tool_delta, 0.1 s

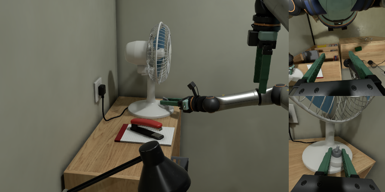R 96 529 1416, -77 17 62, 63 -1 78, 31. L 299 259 830, 0 100 0, -17 0 -99, 80. Camera 577, 0 34 94, 100 0 0

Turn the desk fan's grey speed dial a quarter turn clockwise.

R500497498482500503491 L501501500500500500500
